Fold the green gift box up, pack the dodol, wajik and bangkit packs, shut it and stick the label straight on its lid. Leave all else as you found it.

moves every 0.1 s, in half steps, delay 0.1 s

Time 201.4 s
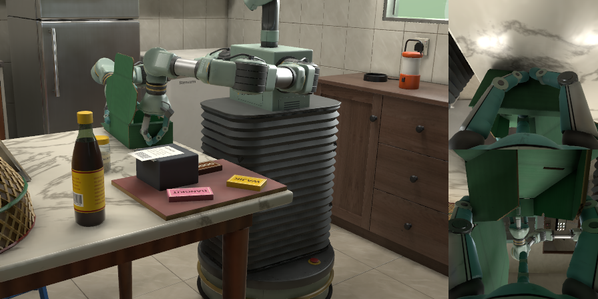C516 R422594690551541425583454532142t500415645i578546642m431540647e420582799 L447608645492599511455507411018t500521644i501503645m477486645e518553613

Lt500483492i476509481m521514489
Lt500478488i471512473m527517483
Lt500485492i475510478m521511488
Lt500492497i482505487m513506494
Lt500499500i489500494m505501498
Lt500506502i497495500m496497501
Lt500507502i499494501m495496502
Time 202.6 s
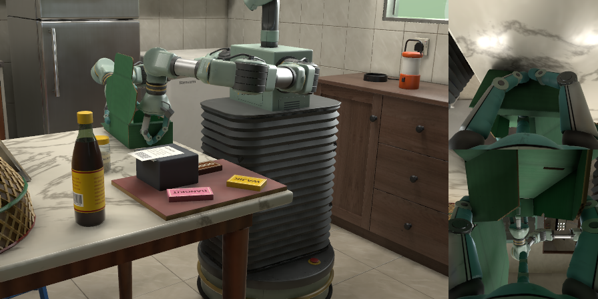C516 R422594690551541425583454532142t500415645i578546642m431540647e420582799 L447608645492599511455507411012t500516643i498504644m481490644e518553613

Lt500493496i482505486m513506493
Lt500499500i490500494m505501498
Lt500506502i498495500m497497501
Lt500507503i499494502m495496502
Li499495501
Lt500495498i488501493m508505497
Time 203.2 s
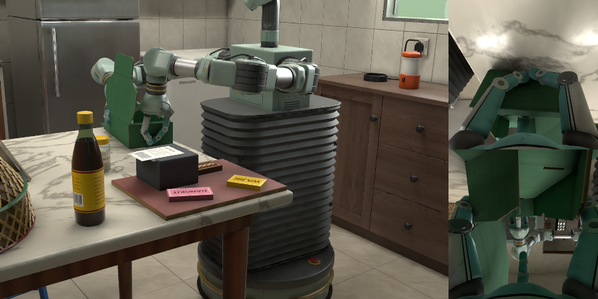C516 R422594690551541425583454532142t500415645i578546642m431540647e420582799 L447608645492599511455507411017t500520644i500503645m478487645e518553613

Lt500483492i476509481m521513489
Lt500478488i471512473m527516483
Lt500485492i475509478m521511488
Lt500493496i482505486m513506493
Lt500499500i490500494m505501498
Lt500506502i498495500m497497501
Lt500507502i499494501m495496502
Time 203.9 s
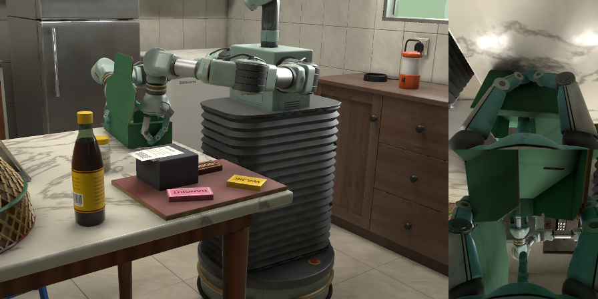C516 R422593690551541424583454531142t500415645i578546642m431540647e420582799 L447608645493599511455507411012t500515642i497504643m481491644e518553613

hold
L501496502502500499500t500497499i492499496m504502499
L501498502504500495500t500488495i482505488m515509493
L501498502505500490500t500487495i481506487m516510493
Rt500503501i498497502 L500500500506500487500t500493498i485504490m511506495
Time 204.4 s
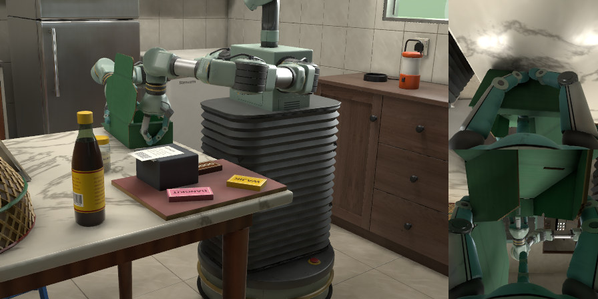C516 R422594690551541425583454532142t500415645i578546642m431540647e420582799 L447608645493599512455508411014t500517643i499503644m479488645e517553613

Rt500501501i499499501 L498500501507500484500t500501501i494499497m501499500
Rt500499500i500500499 L500500500508500486500t500505503i499496501m495496502
Rt500498499i501501499m498501499 L500498500508500486500t500505502
Rt500498498i503501498m497502498 L500498500507500489500t500503501i497497500m497498501
Rt500497497i504502497m495503497 Lt500497498i491501495m505503497
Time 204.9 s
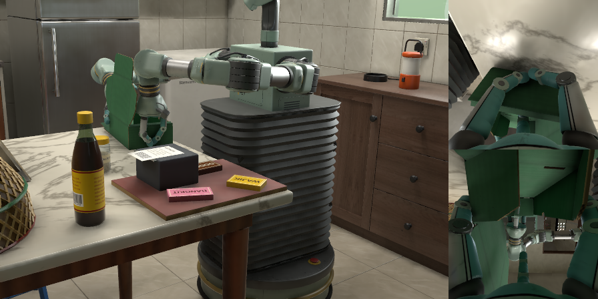C516 R422594690551541425583454532142t500413644i579547641m431540647e420582799 L447609645504598517457517412017t500519645i499503645m477486646e513553616

Rt500490493i508504493m488507492 Lt500492497i488503492m510506496
R495492510t500487490i512505490m486508490
R485484525t500491493i508504494 Li491503494m508504497
R475476540t500497498i502500499 Lt500501501i497500499m502500500
R472472547i497498502 Lt500504502i500498501m498498501
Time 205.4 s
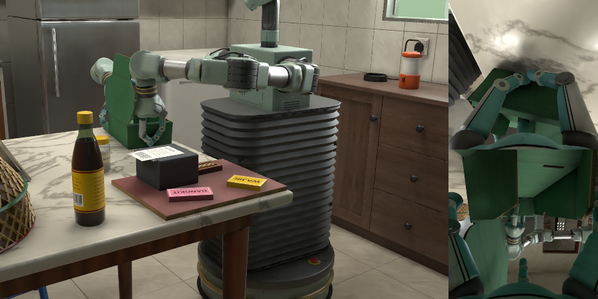C516 R421593692552540425583454532142t500400635i589552633m417548638e420581799 L447609645507598519457521412014t500515643i496503643m479489644e512553617

R473472544t500501501 Li500498501
R474474541t500504503i499499501m502498502 Lt500501501i499499500m500499500
R481476535t500507505i496498504m505497505 Lt500496499i494502496m506503498
R489480528m505497504 Lt500493497i490504493m510506496
R494480522t500506503i497498502m506497504
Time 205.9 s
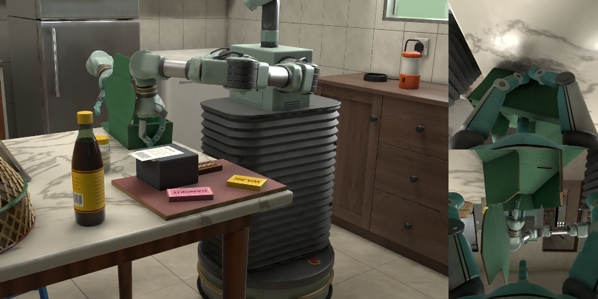C516 R415587702551540424583454532142t500404638i587550635m416548638e420578805 L447609645507598519457521412017t500518645i497503644m476486645e512553617

R498480520t500505503i495497504m507496505 Lt500495498i493503495m508504497
R500476523502500503500i493496505m505497504 Lt500502502i501499501m499499501
R504472526503502505500i495497504m504497503 Lt500502501i501498501
R511470522505502509500t500502502i494497504m506497504 Lt500502501
R516470516506504510500t500503502i495497503m506497503 Lt500497499i497501498m504502499
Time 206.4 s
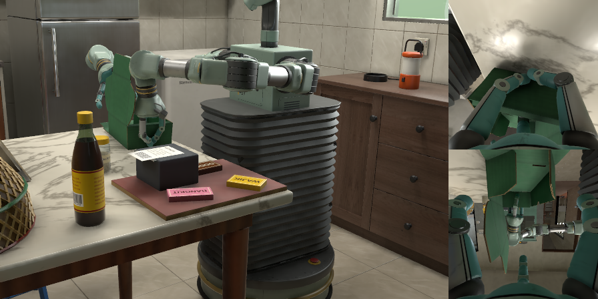C516 R413583707551542425584455531142t500411642i579546641m424544644e421575809 L447609645507598519457521412016t500517645i496503644m477487646e512553617

R520474509507504512500t500503502i495497503m505497502 Lt500493497i492504494m509505496
R520476507507504512500t500504502i496498503m506497501 Lt500493497i491504494m510506496
R521478504509504511500t500504502i497498502m505497500 Li492504495m508505497
R521478504509504511500t500504502i497498502m504497500 Lt500501501i500499501m499499501
R523478503509504511500t500504502i496497502m504498500
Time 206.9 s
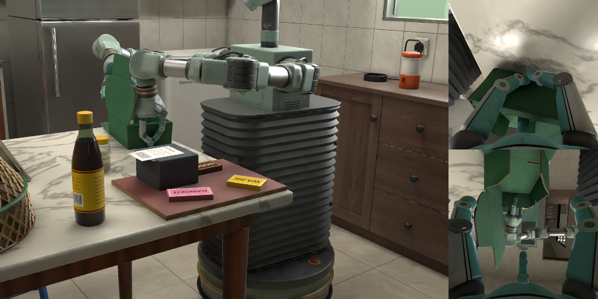C516 R417578710545550426588461526142t500415645i573542645m433539647e422570813 L447609645507598519457521412014t500515644i495503643m479489645e512553617

R523480503507504512500t500505501i496498501m504498500 Lt500501501m500499500
R523480500508504514500t500505500m504498500 Lt500499500i499500499m502501499
R523482500508504514500t500504500i495498500m504498500 Lt500495498i495503496m507504497
R524482497509504511500t500504500i496498500m504498500 Lt500492496i491505493m511506495
R523484496509504511500t500504500i496497500m503498500 Lt500494497i492504494m509506496
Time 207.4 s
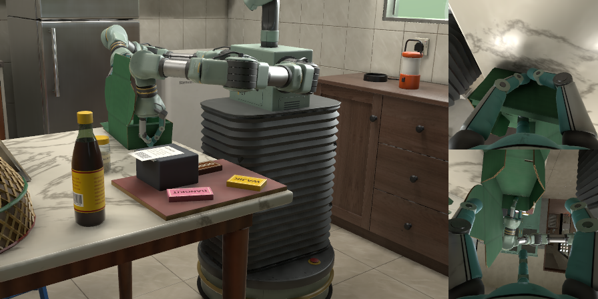C516 R421574710537559428592468521135t500422647i568539647m439536647e422565814 L447609645507598519457521412015t500516645i496503644m477487646e511553617

R524484493507504512500t500504500i496497500m503498500e499474494 Lt500501500i500499500m501500500
R523486491507504512500t500503500i496498500m504498500 Li501499501m500499501
R524488490507504512500t500503500i496498500m504498500
R525488487509504511500t500504500i496498500m504498500
R527492484510504513500t500504500i496498500m504497500 Lt500497499i497501498m504503498
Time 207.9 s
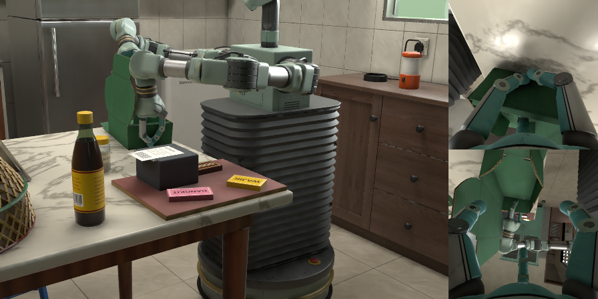C516 R425572709529566431595475516122t500428647i561535647m444533647e422559813 L447609645507598519457520412015t500516645i496503644m478487646e512553617

R527492479509504511500t500504500i496498500m504497500 Lt500493498i492504495m509506496
R528496476507504512500t500503500i496498500m504497500 Lt500492497i491504493m510506495
R526498473507504512500t500504500i496498500m504498500 Lt500498499i497501498m504503498
R526502470507504512500t500504500i496498500m504498500 Lt500501500i501499500m500499500
R526502466509504511500t500504500i496497500m504498500
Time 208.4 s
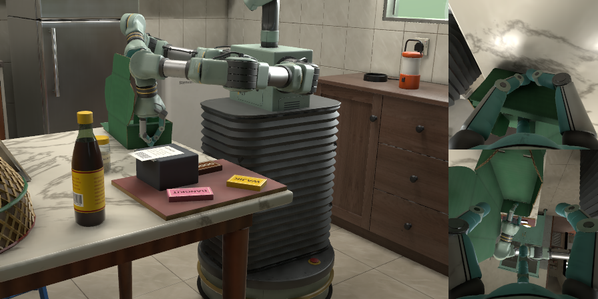C516 R430571704521573434598483512110t500434647i556532647m450529647e421554808 L447609645507598519457520412014t500514645i495503643m479488645e512553617

R527504463507504512500t500504500i496497500m504498500 Lm501500500
R527506463507504512500t500504500i496497500m504498500
R527506463507504512500t500504500i496498500m504498500 Lt500497499i497502498m504503498
R525506464506504510500t500504500i496498500m504497500 Lt500494497i492504495m509506496
R525506464506504510500t500504500i496498500m504497500
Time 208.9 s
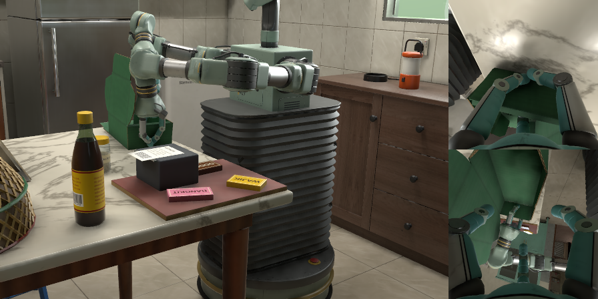C516 R436573696512578438599491508097t500440647i550529647m455526647e419550798 L447609645507598519457521412015t500516645i496502644m478486646e511553617

R525506464506504510500t500504500i496498500m504497500 Lt500501500i500499500m501501500
R525506464509504511500t500504500i496497500m504498500 L503496501t500501501i501499501
R525506464509504511500t500504500i496497500m504498500
R525506464506504510500t500504500i496497500m504498500 Lt500499500
R525506464506504510500t500504500i496498500m504498500 Lt500495498i495503497m507504498
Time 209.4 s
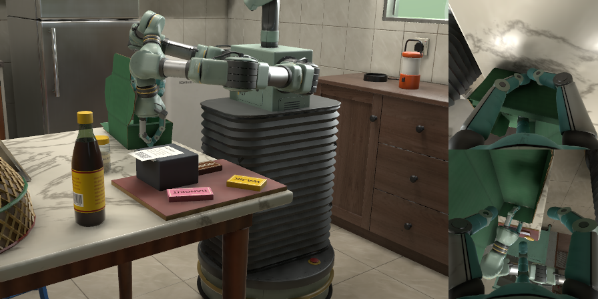C516 R441575688504582443600499505084t500446647i545525647m460523647e419544786 L447609645507598519457520412015t500516646i496503644m478487646e512553617

R525506464506504510500t500504500i495498500m504498500 Lt500492497i492504494m510506496
R525506464507504512500t500505500i496498500m504497500 Lt500494497m509505496
R525508464506504510500t500505500i496498500m505497500 Lt500501500i501499500m501500500
R525508464506504510500t500505500i496497500m505497500 Lt500501500m501500500
R525506464506504510500t500505500i496497500m505498500 Lm501500500
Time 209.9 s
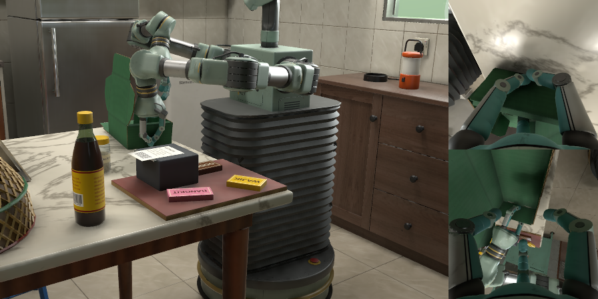C516 R445577680495585447600507502072t500453647i539523647m466519647e421539774 L447609645507598519457521412014t500515645i495503643m479488645e512553617

R524506462506504510500t500505500i496497500m505497500
R522508463507502508500t500506500i495498500m505497500 Lm501501499
R520510463507502508500t500506500i495498500m505497500
R518512464505502509500t500506500i495498500m505497500
R518512464505504509500t500506500i495497500m505497500
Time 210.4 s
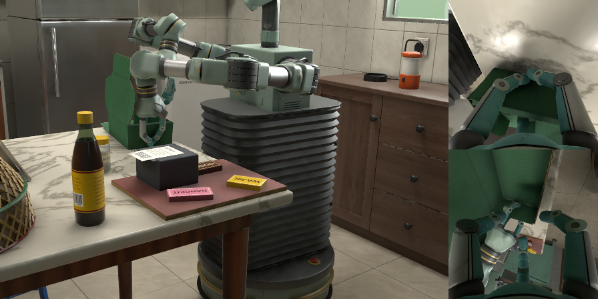C516 R450580671488587452599513500056t500461647i533519647m473515647e424535761 L447609645507598519457521412015t500516645i496503644m478487646e512553617

R516514465504504507500t500506500i496497500m505497500
R515512463503502505500t500506500i496497500m505497500
R513514464503502505500t500506500i495497500m505497500
R512514462503502505500t500506500i495497500m505497500
R513516464503502505500t500506500i495497500m505497500e520498455
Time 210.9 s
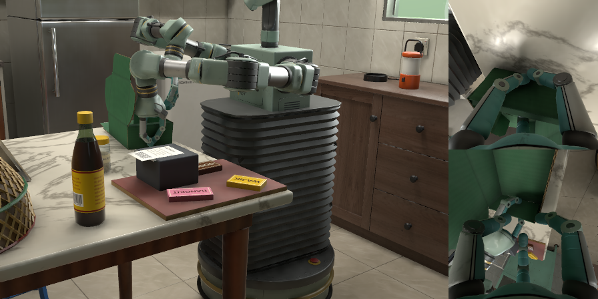C516 R453583663482588456598519498040t500470647i527515647m480511647e429534749 L447609645507598519457521412015t500516645i496503644m478487646e512553617

R512514465501502506500t500506500i495497500m505497500
R509512469t500506500i495497500m505497500
R510512473502500503500t500506500i495497500m505497500
R507510477502500503500t500506500i495497500m505497500
R508508481t500506500i495497500m505497500
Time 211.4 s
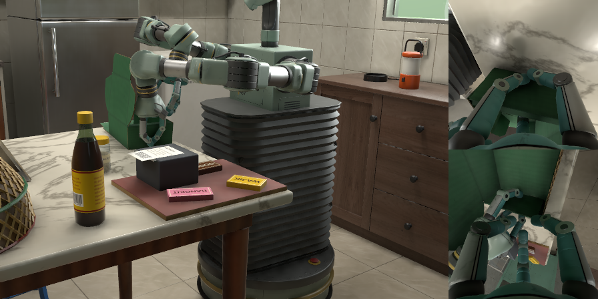C516 R455587655479588458597522497023t500479647i519511647m487507647e433533740 L447609645507598519457521412015t500516645i496503644m478487646e512552617

Rt500506500i495497500m505497500
R502500496t500506500i495497500m505497500
Rt500506500i495497500m506497500
Rt500506499i495497499m504498499
Rt500506499i495497499
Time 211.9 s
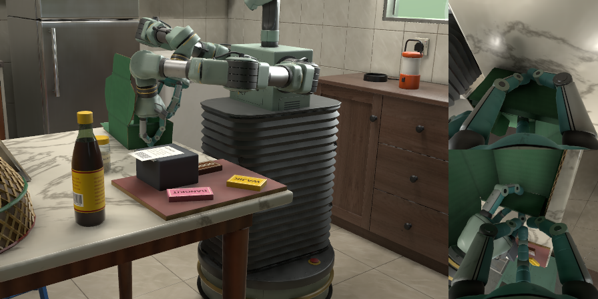C516 R456588652478588458597523497006t500488647i513507647m494504647e435534737 L447609645507598519457521412015t500516645i496503644m478487646e512552617

Rt500506500i495497500
Rt500505500i496498500
Ri495498500
R500496504t500504498i496498498m504496498 L500496504
Rt500506496i494497496m507495496
R500496504t500506497i495497497
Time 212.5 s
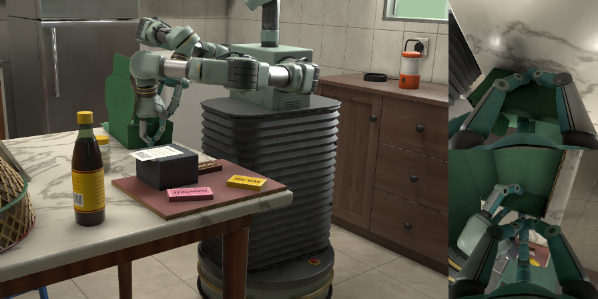C516 R456588652478588458597523497000t500493648i508505648m494505648e435534737 L447609645507598519457521412015t500516645i496503644m478487646e512552617

Ri494497497
hold
L501498502
hold
Rm506495496
Rt500505497
Ri495497497
hold
Rm505496497
hold
Rt500504498
hold
Ri495497497
hold
Rt500504497
hold
R499506505
R499516510m505497497
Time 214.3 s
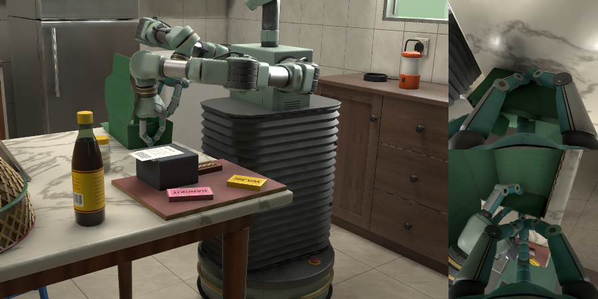C516 R456588652478588458597523497000t500493647i508504647m495504647e435534738 L447609645507598519457521412015t500516645i496503644m478487646e511552617

R497522511
R499522510
R499518505
R500516504t500504498
R500518504
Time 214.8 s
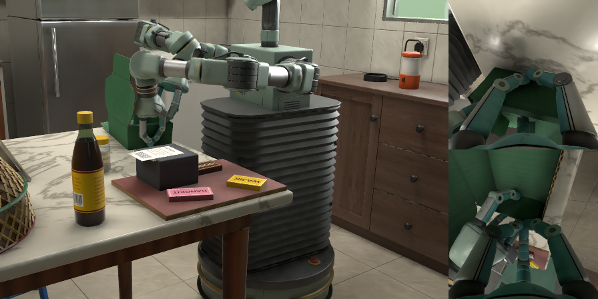C516 R455592653478588458597523497000t500493647i506503646m494504647e433536738 L447609645507598519457521412015t500516645i496503644m478487646e511552617

R499522503i497498499
R499526503m505498497
R497530502503500501500i499500500
R497528502t500504498
hold
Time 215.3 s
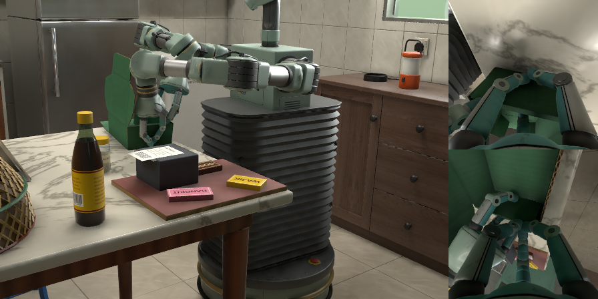C516 R456594654478588458597524498000t500491647i502502642m491504648e432538739 L447609645507598519457520412015t500516645i496503644m478487646e511553618

Rt500506497i501500502m509497495
Rt500517491i490494494m522490486
R497522499t500525484i481488484m532484474
Rt500528482i478486481m535483471
Rm535483470
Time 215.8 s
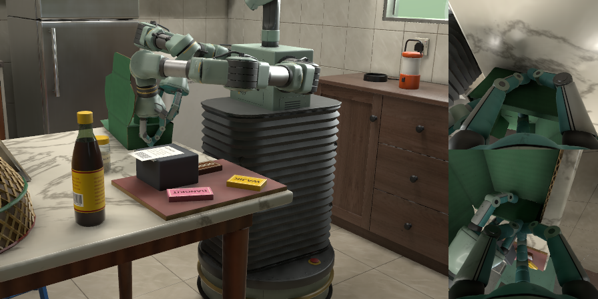C516 R456594654478588457597524498000t500493646i500502641m491502647e432538739 L447609645507598519457520412015t500516646i497503644m478487646e511553618

hold
Rm536483470
hold
Rt500527482i478485481m536482470
Rt500527483
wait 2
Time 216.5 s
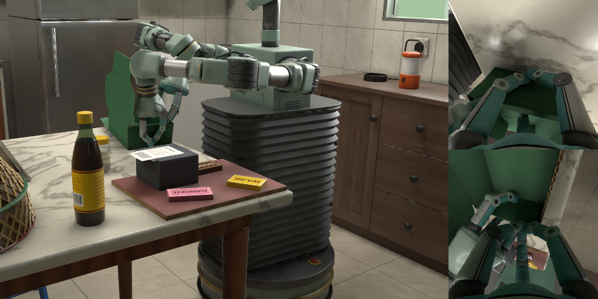C516 R456594654478588457597524498000t500494647i500502642m491502648e432538739 L447609645507598519457520412015t500516646i497503644m478487645e511553618

Rt500527482
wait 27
R498508501
R499496498
R499482498
R501474497t500526483i478484481m534484471
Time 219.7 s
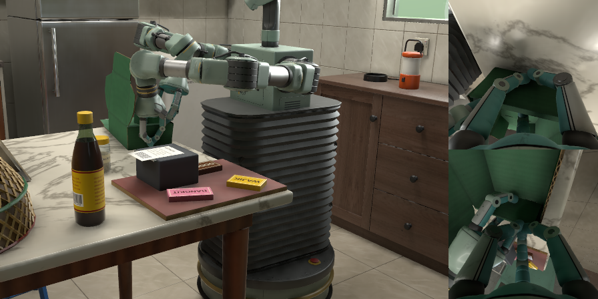C516 R455594654478588458597523498000t500494647i500503642m492501648e432538739 L447609645507598519457521412015t500516646i497503644m478487645e511553618

R504474500t500524485i480485483m532485474
R504484502t500525483i479484481m534484472 Lt500490496i489506493m512508495
Rt500526482i478483479m535484470 Lt500481490i479511482m523514487
Lt500480489i478512479m525515485
Lt500488493i486508487m517509491
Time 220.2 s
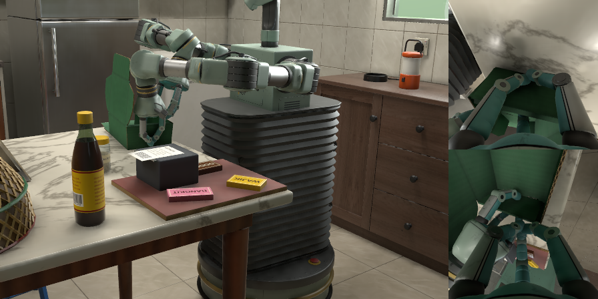C516 R455591653477588459597524498000t500495647i500504643m492501648e434535738 L447609645507598519457521412013t500513645i494504643m480489645e511552617

Lt500495497i494502495m509505496
Rt500523484i481484482m532485473 Lt500502501i502497502m499501501
Rt500517489i488488489m525488482 Lt500503501i504496503
Rt500510494i495492496m517493490
Rt500503498i504497501m508497496 Li502497502
